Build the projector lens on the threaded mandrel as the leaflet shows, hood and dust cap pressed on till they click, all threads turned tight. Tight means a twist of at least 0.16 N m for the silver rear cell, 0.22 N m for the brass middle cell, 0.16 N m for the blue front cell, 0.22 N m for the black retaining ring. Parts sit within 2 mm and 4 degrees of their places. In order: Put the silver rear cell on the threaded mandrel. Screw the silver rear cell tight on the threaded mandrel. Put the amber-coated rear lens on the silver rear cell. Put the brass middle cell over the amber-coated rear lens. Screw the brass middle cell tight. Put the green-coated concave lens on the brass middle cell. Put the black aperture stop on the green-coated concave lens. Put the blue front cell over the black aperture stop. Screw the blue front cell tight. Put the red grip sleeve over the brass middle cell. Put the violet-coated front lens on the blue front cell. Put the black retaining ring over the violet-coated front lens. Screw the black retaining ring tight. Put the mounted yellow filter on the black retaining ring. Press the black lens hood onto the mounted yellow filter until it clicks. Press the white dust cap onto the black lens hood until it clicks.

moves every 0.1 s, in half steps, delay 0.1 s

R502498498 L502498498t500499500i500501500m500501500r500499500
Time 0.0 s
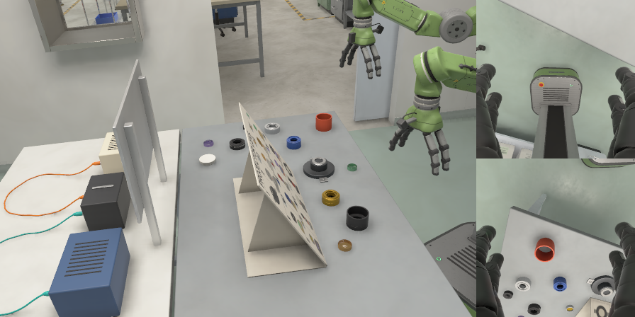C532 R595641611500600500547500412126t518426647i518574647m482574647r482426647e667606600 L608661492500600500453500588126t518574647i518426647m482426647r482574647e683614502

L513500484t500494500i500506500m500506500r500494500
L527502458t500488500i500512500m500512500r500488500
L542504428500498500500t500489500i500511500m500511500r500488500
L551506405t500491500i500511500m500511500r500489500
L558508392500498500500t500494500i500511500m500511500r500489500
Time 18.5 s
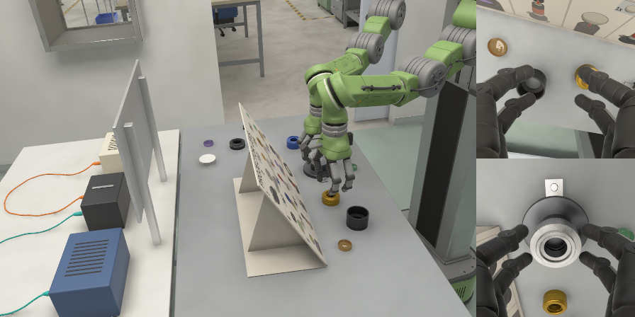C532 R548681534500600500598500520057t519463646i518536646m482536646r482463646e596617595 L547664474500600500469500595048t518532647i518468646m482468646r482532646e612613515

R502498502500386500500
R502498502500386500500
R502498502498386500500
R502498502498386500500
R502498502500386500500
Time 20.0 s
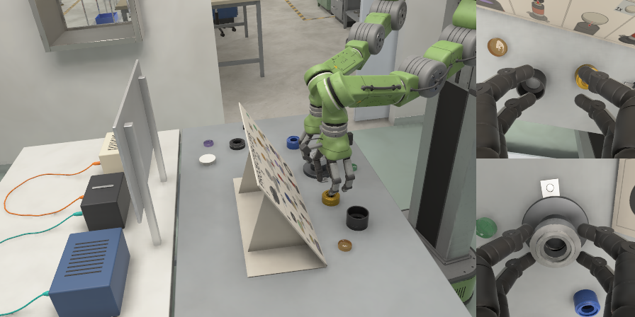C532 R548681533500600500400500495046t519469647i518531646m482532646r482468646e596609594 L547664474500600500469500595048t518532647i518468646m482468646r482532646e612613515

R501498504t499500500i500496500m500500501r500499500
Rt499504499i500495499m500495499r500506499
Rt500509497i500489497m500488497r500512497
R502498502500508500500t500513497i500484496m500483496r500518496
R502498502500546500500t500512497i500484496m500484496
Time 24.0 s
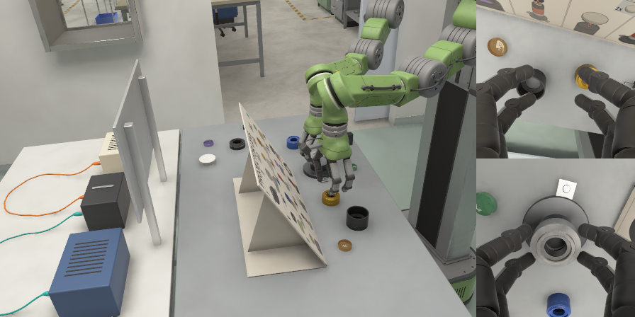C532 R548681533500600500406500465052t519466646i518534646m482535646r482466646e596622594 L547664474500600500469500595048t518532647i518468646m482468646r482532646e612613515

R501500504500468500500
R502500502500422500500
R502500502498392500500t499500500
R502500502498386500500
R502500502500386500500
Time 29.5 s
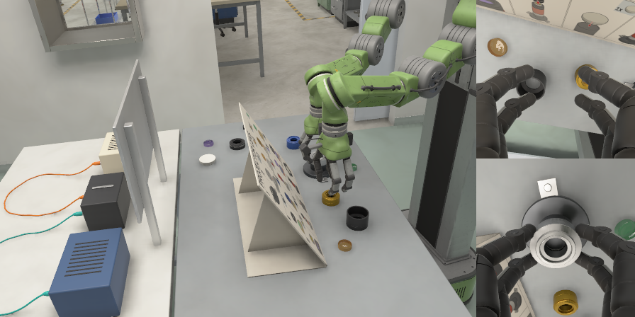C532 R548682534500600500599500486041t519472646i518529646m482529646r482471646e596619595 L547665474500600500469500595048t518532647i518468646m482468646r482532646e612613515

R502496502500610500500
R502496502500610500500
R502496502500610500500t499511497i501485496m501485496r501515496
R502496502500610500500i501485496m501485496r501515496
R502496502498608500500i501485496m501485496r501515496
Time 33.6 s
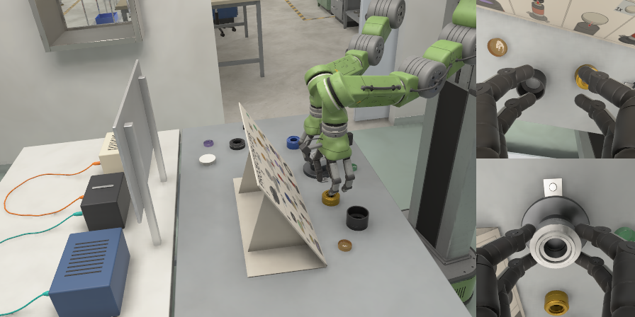C532 R548682534500600500600500505041t519472646i518528646m482528646r482471646e596619595 L547665474500600500469500595048t518532647i518468646m482468646r482532646e612613515

R502496502500608500500t500511497
R502496502500610500500
R502496502500608500500
R502496502498600500500
R502496502498574500500
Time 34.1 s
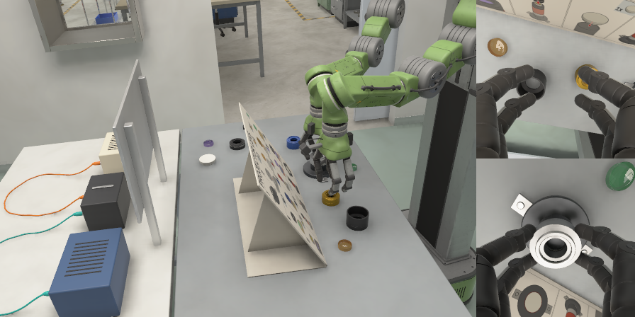C532 R548682534500600500565500424040t519472646i518528646m482528646r482471646e596620595 L547665474500600500469500595048t518532647i518468646m482468646r482532646e612613515

R502496502500550500500
R502496502500540500500
R502496502500538500500
R502496502500538500500
R502496502500538500500
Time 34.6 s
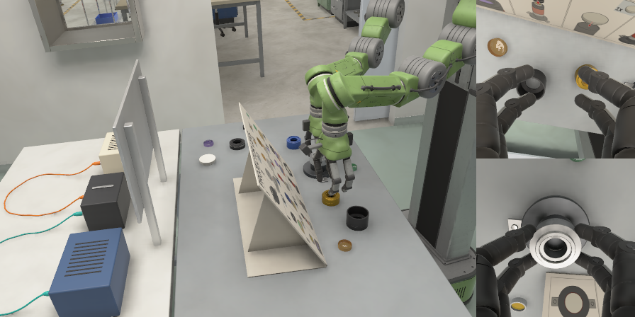C532 R548682534500600500518500402040t519472646i518528646m482528646r482471646e596621595 L547665474500600500469500595048t518532647i518468646m482468646r482532646e612613515

R502496502498536500500
R502496502498538500500
R502496502500538500500
R502496502500538500500
R502496502500538500500
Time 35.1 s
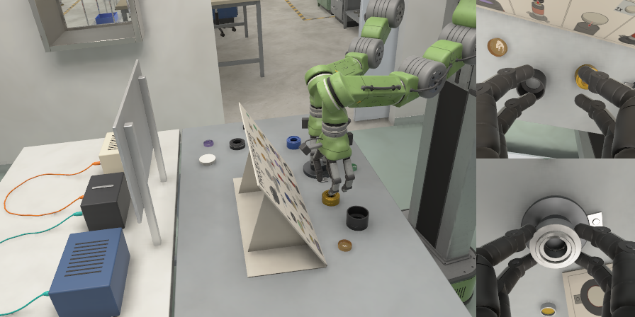C532 R548682534500600500484500401040t519472646i518528646m482528646r482471646e596621595 L547665474500600500469500595048t518532647i518468646m482468646r482532646e612613515

R502496502500538500500
R502496502500540500500
R502496502498538500500
R504498503500486500500
Rm500487496r500514496
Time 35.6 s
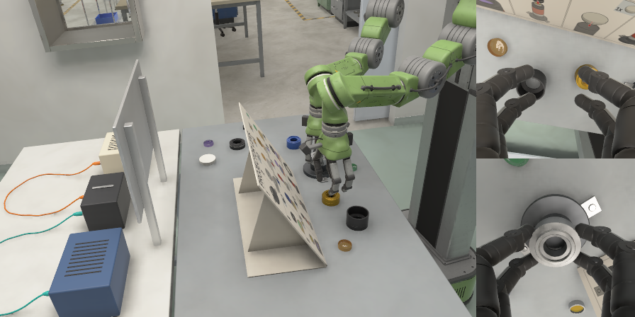C532 R548682534500600500453500412043t519470646i518529646m482527646r482472646e596622595 L547665474500600500469500595048t518532647i518468646m482468646r482532646e612613515

hold
hold
hold
Rt499506499i500491499m500494499r500507499 L509510479500492500500
R506496501t500499500i500499500m500499500r500500501 L518526450500482500500
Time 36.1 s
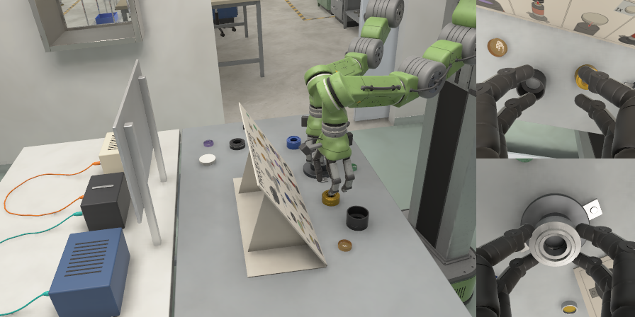C532 R548682534499600500464500407043t519470646i518529646m482526646r482473646e596621595 L547665474500600500469500595048t518532647i518468646m482468646r482532646e612613515

Ri500501500m500501500r500499500 L526538425500472500500
Rt500498500i500501500m500501500r500499500 L530544414498466500500
R506494501i500502500m500502500r500498499 L527540419498470502500
R506488503t500498500i500503500m500502500 L520532434498476502500
R505472505t500493500i500508500m500510500r500492499 L515522456498482502500
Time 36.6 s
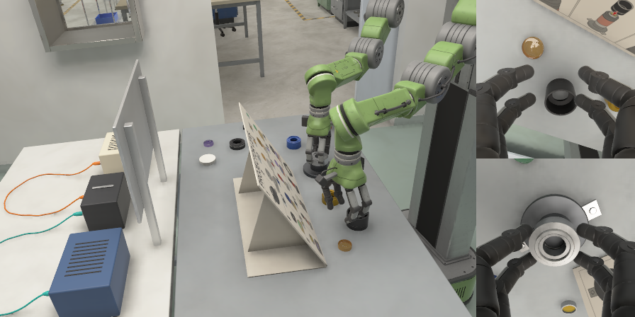C532 R548681533499600500464500407048t519467647i518531647m482529646r482469647e596621595 L553675455500600501448499585048t518532647i518468646m482468646r482532646e612613505

R498458510t499498500i500502500m500506500r500496500 L510512473498488502500
R474452536t499501500m500503500r500498500 L506504489
R451454567
R435468589r500502500
R430482598
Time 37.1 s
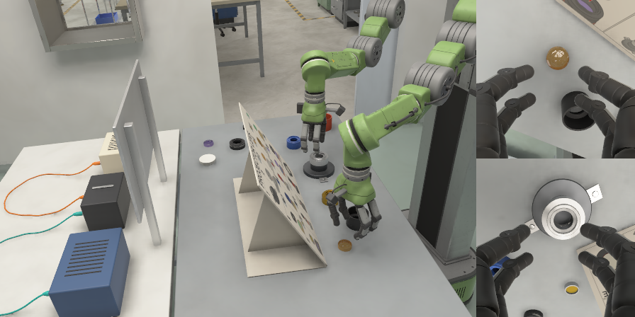C532 R543671540499600500465499407053t519465647i518535647m482535647r482464646e594621598 L555678447500600500440499580048t518532647i518468646m482468646r482532646e611612501

R431492603
R433496601
R434500599
R435502601
R435500601
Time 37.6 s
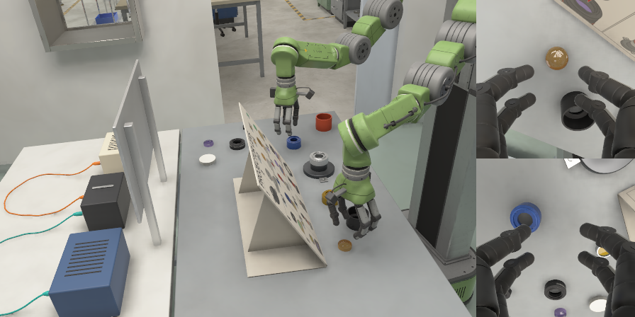C532 R524669566500600500465500406053t518466647i518535647m482535647r482465646e587621609 L555678448500600500440500580048t518532647i518468646m482468646r482532646e611612501

R435500603
R435502603
R435504601500502500500
R435504601 L502498502
R438502599
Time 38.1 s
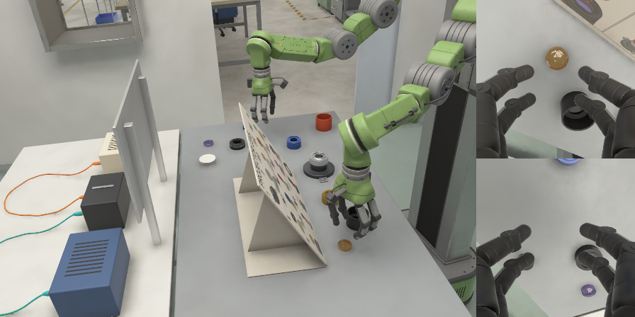C532 R507670592500600499464500407052t518466647i518535647m482535647r482465646e578619619 L555678448500600500440500580048t518532647i518468646m482468646r482532646e611612501

R448502585
R459502566
R472504548
R483502532
R494502515
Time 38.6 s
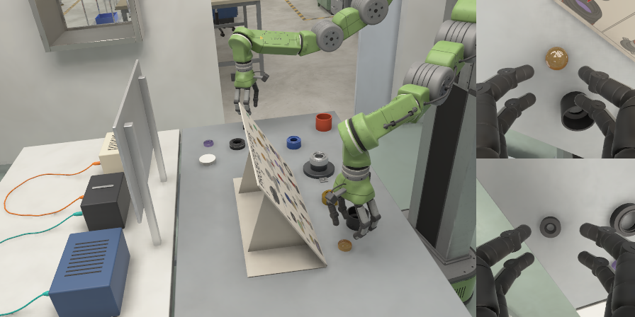C532 R493671612501600499464500407052t518466647i518535647m482535647r482465646e569614627 L555678448500600500440500580048t518532647i518468646m482468646r482532646e611612501

hold
hold
hold
hold
hold
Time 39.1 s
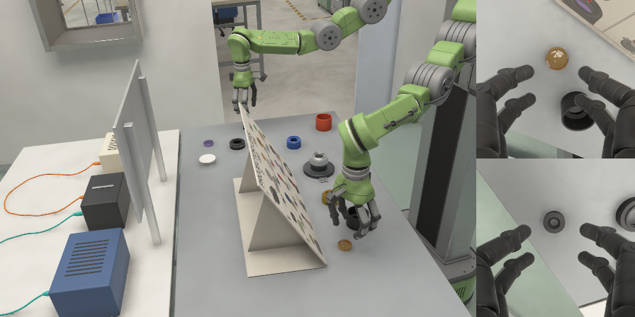C532 R492672614500600500464500407052t518466647i518535647m482535647r482465646e568613628 L555678448500600500440500580048t518532647i518468646m482468646r482532646e611612501

hold
L502496502
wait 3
L501524504
L501548504
L501552504
L501540504500500500500
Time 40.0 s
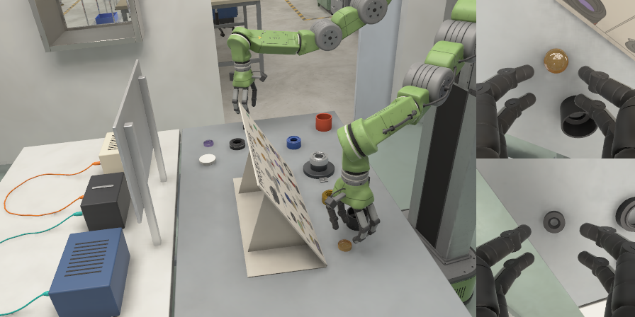C532 R492672614500600500464500407052t518466647i518535647m482535647r482465646e568613628 L555683448500600500440500580048t518532647i518468646m482468646r482532646e611613501

L502528502
L502516502t500497500i500502501m500502501r500498501
L504506503t500491500i500508501m500508501r500492501
L504502503t500488500i500512500m500512500r500488500
Lt500497499i500505499m500505499r500496499
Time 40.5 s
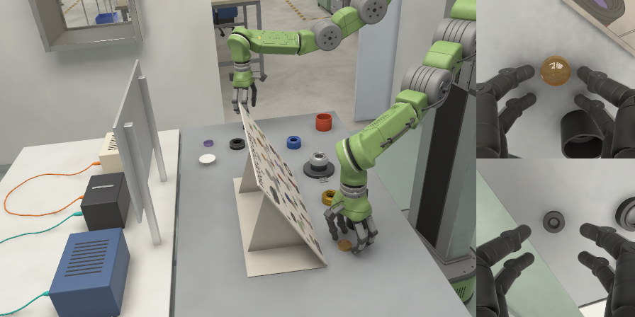C532 R492672614500600500464500407052t518466647i518535647m482535647r482465646e568613628 L554691448500600500440500580042t518529647i518470647m482470647r482530647e610613500

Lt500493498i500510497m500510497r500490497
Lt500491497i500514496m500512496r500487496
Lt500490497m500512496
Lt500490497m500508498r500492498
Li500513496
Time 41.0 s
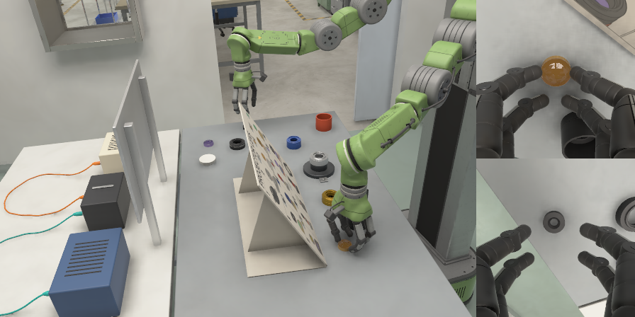C532 R492672614500600500464500407052t518466647i518535647m482535647r482465646e568613628 L554691448500600500440500580029t518522646i518478646m482487643r482513643e610613500

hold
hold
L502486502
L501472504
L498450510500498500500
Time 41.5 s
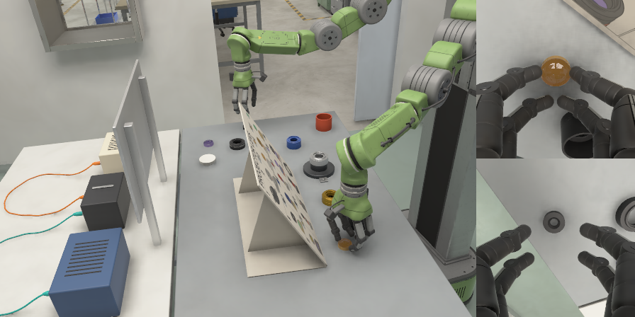C532 R492672614500600500464500407052t518466647i518535647m482535647r482465646e568613628 L554689448500600500440500580028t518522646i518477646m482491642r482510643e610613500

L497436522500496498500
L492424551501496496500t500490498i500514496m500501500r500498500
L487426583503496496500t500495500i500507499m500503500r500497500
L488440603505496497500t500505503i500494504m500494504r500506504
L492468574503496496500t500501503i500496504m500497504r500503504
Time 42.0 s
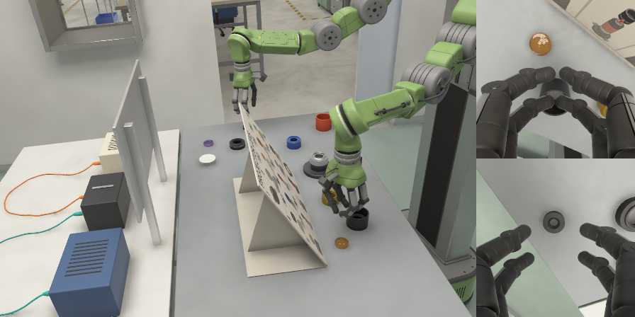C532 R492672614500600500464500407052t518466647i518535647m482535647r482465646e568613628 L552672460501600501438500578002t518511644i518492643m482492643r482508643e612614507

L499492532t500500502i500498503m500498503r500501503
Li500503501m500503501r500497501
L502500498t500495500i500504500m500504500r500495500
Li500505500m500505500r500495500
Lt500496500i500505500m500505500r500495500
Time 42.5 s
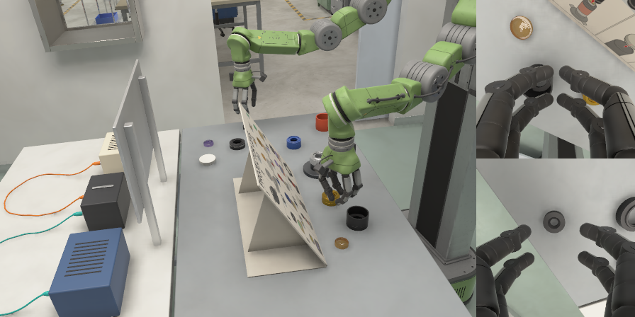C532 R492672614500600500464500407052t518466647i518535647m482535647r482465646e568613628 L551670467502600501437500577003t518510646i518490646m482491646r482509647e612615512

Lt500495500i500505500m500505500r500496500
L504504490t500504500i500495500m500495500r500505500
L506524448498500502500t500511500i500489500m500489500r500511500
L509540416497500504500t500516500i500484500m500484500r500516500
L510536423497500506500t500518500i500481500m500482500r500519500
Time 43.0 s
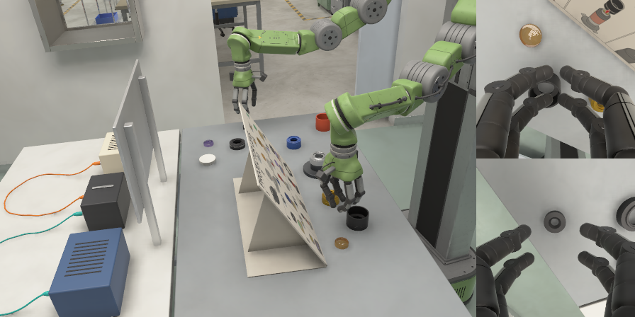C532 R492672614500600500464500407052t518466647i518535647m482535647r482465646e568613628 L552674460502600501437501577012t518514647i518487647m482487647r482513647e611614509

L508522449t500515500i500484500m500484500r500516500
L506508477
hold
hold
hold
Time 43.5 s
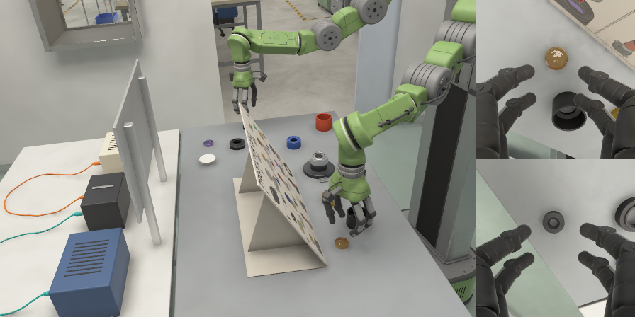C532 R492672614500600500464500407052t518466647i518535647m482535647r482465646e568613628 L553678450500600500437500577047t518532647i518469647m482469647r482531647e610612502

L502524502
L500548502
L502554502
L502542502
L503528505
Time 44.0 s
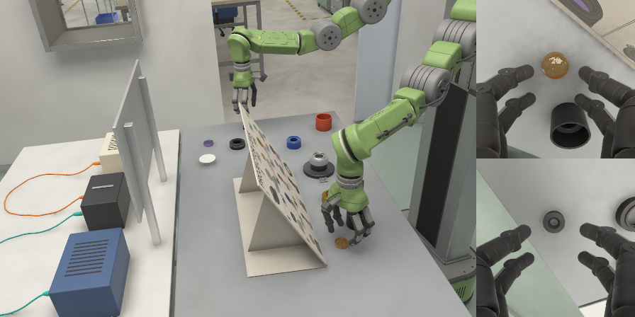C532 R492672614500600500464500407052t518466647i518535647m482535647r482465646e568613628 L553687450500600500437500577048t518532647i518468647m482468647r482532647e610613502

L501514504t500497500i500503500m500504500r500496500
L504506503t500491500i500509500m500509500r500490500
L502502500t500490500r500492500
Lt500495499i500507498m500507498r500493498
Lt500498500i500502500m500503500r500497500
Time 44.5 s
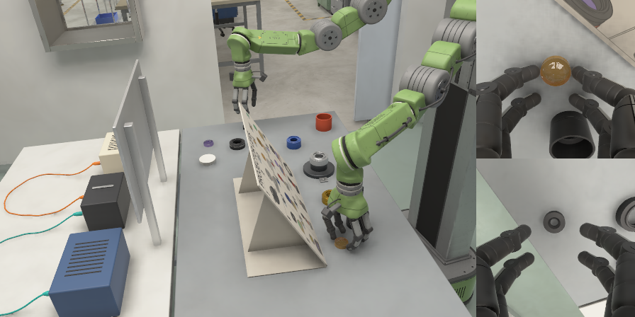C532 R492672614500600500464500407052t518466647i518535647m482535647r482465646e568613628 L552691450500600500437500577032t518524647i518475647m482476647r482524647e609614502

Lt500498500i500502500m500502500r500498500
Lt500494499i500506499m500506499r500494499
Li500508498m500507498r500492498
Li500507498m500504498r500495498
L504498503t500495498i500508498m500503499r500497499
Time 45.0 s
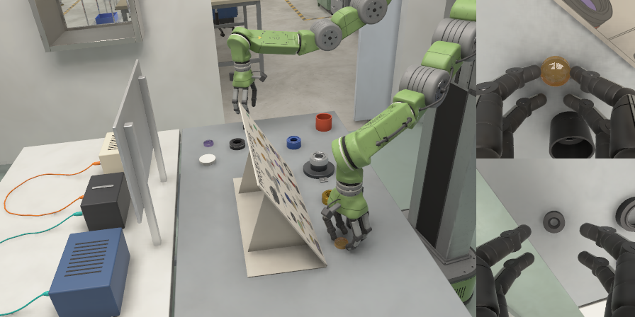C532 R492672614500600500464500407052t518466647i518535647m482535647r482465646e568613628 L552691450500600500437500577030t518522647i518476647m482483645r482516645e609614502

hold
Lt500494499i500509498m500502500r500498500
Lt500494499
hold
Lm500501500
Li500510498
Li500510497m500501499r500499499
Lt500493498m500501499
L502496502i500510497m500502500r500498499
L502486502m500501500
L501472504i500511497m500501500
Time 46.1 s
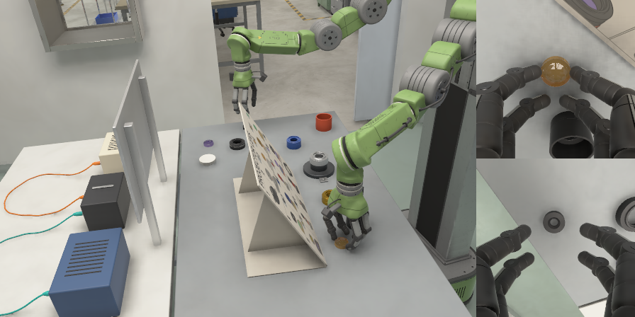C532 R492672614500600500464500407052t518466647i518535647m482535647r482465646e568613628 L553691450500600500437500577029t518522647i518477647m482487644r482512644e610614502

L500452510500496500500t500492498
L498436524502494498500m500501500r500499500
L496428554502492498500t500491497i500513496m500502499r500498499
L495430582503492496500t500490497i500514496m500504499r500497499
L495442607503490496500t500490496i500515495m500504498r500497498
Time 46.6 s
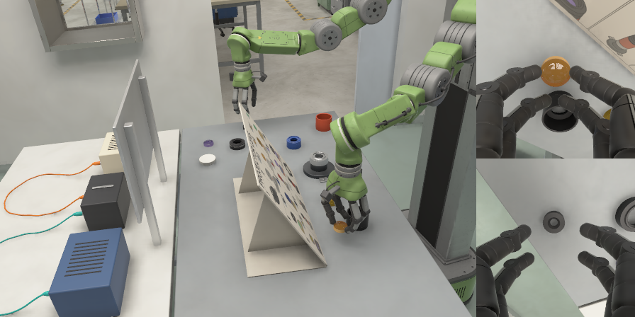C532 R492672614500600500464500407052t518466647i518535647m482535647r482465646e568613628 L552678456500600500434500575029t518522647i518477647m482488644r482511644e611615506

L494458616505490495500r500498499
L497472621505490495500
L497482621505490495500
L501490622507490495500
L501494624507490497500
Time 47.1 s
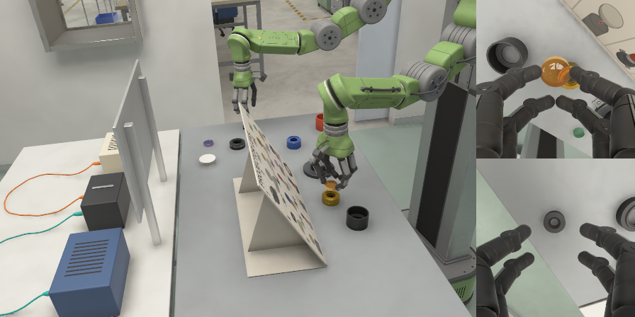C532 R492672614500600500464500407052t518466647i518535647m482535647r482465646e568613628 L550668485503600502428500569029t518522646i518477647m482492642r482508642e616618521

L503500624505490497500
L503504622505490495500
L503508622505490495500
L504510618507490497500
L504512602507492497500
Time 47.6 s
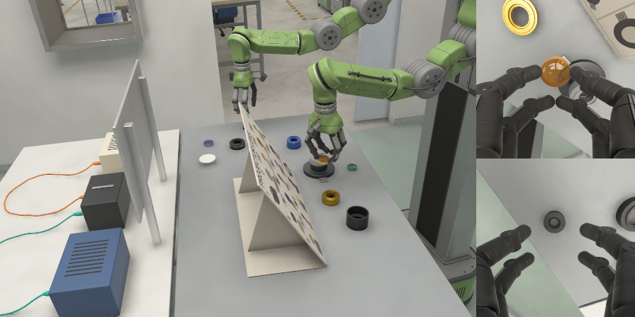C532 R492672614500600500464500407052t518466647i518535647m482535647r482465646e568613628 L550668518505600506422500562029t518522646i518477647m482492642r482508642e620622534

L502510579504494499500
L501510555502496498500
L501508535502496498500
L501504516502498500500
hold
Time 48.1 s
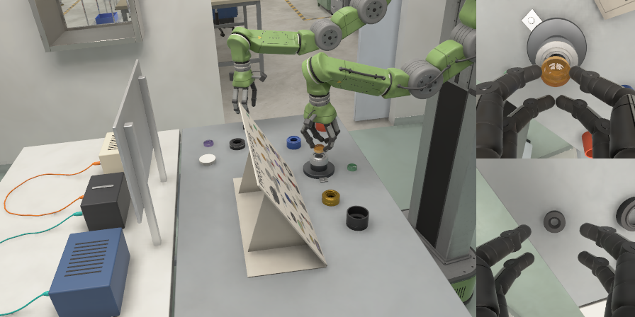C532 R492672614500600500464500407052t518466647i518535647m482535647r482465646e568613628 L550671537507599509418500558029t518522646i518477647m482492642r482508642e622625539

hold
hold
hold
hold
L502500498
hold
